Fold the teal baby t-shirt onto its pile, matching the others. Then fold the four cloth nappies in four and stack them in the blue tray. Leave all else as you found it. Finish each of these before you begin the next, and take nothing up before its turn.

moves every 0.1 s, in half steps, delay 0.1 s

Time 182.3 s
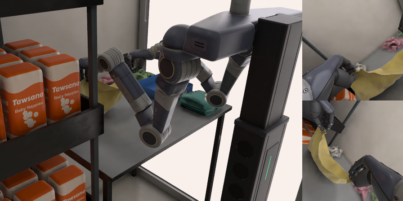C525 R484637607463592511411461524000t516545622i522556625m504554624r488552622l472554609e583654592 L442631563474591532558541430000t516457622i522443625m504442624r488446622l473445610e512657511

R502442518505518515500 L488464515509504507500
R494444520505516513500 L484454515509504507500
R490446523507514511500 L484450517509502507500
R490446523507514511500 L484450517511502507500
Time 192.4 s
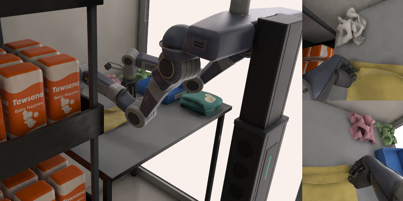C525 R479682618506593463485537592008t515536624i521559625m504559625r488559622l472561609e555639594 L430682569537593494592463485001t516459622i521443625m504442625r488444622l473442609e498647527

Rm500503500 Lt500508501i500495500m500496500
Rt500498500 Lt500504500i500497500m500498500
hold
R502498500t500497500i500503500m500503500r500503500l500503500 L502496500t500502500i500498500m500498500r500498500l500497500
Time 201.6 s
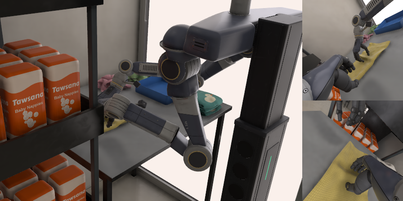C525 R461685584498600498430497429047t515516624i521577625m504577625r487578622l473580610e555636598 L465664539486593534536537415031t515476624i521430625m504430625r487430622l472428610e546657480

Rt501504500i500498500m500499500r500495500
Rt501511498i500495499m500497499r500498500l500497500
Rt500501500i500500501m500500501r500499500
Rt500507499i500496500m500498500r500498500
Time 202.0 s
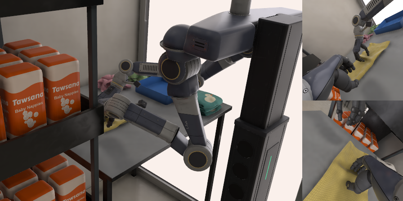C525 R461685585498600498430497429038t515521624i521573625m504575625r487571622l473573610e555636598 L465663539486593534536537415031t515476624i521430625m504430625r487430622l472428610e546657480

Rt500498501i500501500m500501500r500499500
Rt500506499i500496499m500497499r500498500l500498500
Rt501513497i500493498m500495499r500498500
Rt502518496i500490498m500494499
Rr500498500l500498499
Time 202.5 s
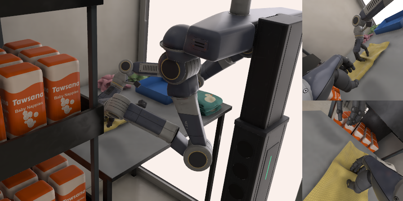C525 R461685584498600498430497429027t515528623i521569624m504572624r488569622l473571610e555636598 L465663539486593534536537415031t515476624i521430625m504430625r487430622l472428610e546657480

Rt501509498i500494499m500496500r500497500l500497499
Rt500502500i500496500m500497500r500496500l500496500
Rt500503500i500496500m500496500r500496500l500496500
Rt499501500r500497500
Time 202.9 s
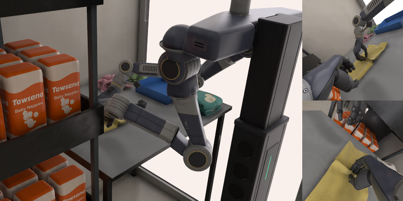C525 R461686584498600498430497429007t517542620i521561623m504566624r488565622l472568609e555636598 L465663539486593534536537415031t515476624i521430625m504430625r487430622l472428610e546657480

Rt500505499i500495499m500496500r500497500l500497500
Rt500503499i500496499r500497500l500497500
Rt500505499i500495499m500497500r500497500l500497500
Rt500506498i499495499m500497500l500497500
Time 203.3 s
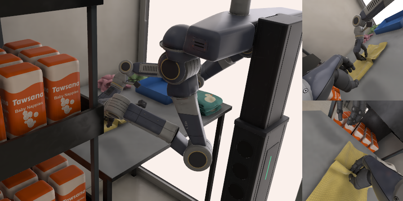C525 R461686584498600498430497429003t517543620i521559623m504562624r488561622l472563609e555636598 L465663539486593534536537415031t515476624i521430625m504430625r487430622l472428610e546657480

Ri499494499r500498500
Rt500507498m500497500r500498500l500498500
Ri500493498r500498500
Rt500508497i500493498m500497499r500498500l500498500
Rt500509497i500492498m500497499r500498500l500498500
hold
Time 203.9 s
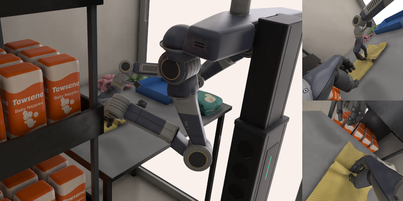C525 R461686584498600498430497429000t517543621i521558624m504559624r488558622l472559609e555636598 L465663539486593534536537415031t515476624i521430625m504430625r487430622l472428610e546657480

Rm500497499r500498500
Rt501510496i500491497m500496499l500499500
hold
Rr500498499l500499500
hold
Rl500499500
Ri499490497
Rt500511496
hold
Rm500496499r500499500l500499500
hold
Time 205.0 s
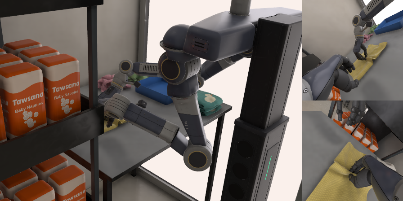C525 R461685584498600498430497429000t517543622i521558625m504558625r487554621l472556609e555636598 L465663539486593534536537415031t515476624i521430625m504430625r487430622l472428610e546657480

R502498498
R504486498t501512495i499489496m501496498r500499500
R502476500500500502500m501496498
R502470500
R504470500
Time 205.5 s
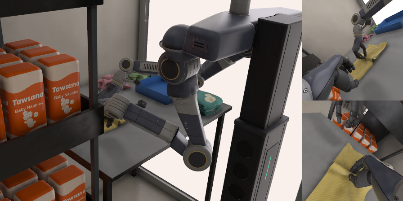C525 R461682584497600497430496429000t516543622i520558625m504558625r487553622l472555609e555636599 L465664539486593534536537415031t515476624i521430625m504430625r487430622l472428610e546657480

R502470500
R502470500
R502470500498500502500
R502472500i500489496
